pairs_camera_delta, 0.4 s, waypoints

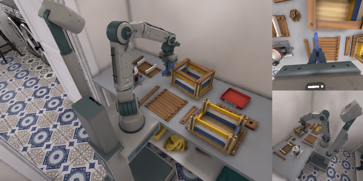R 214 -147 1207, 13 71 69, 70 43 -57, 9. Base. Camera 975, -13 -71 -69

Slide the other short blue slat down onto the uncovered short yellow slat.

position x=+65 y=+87 z=-103 rotation rx=-0.8 ry=-0.7 rz=-0.8 grip=-9 | base forward=+0 left=+0 turn_left=+0.0
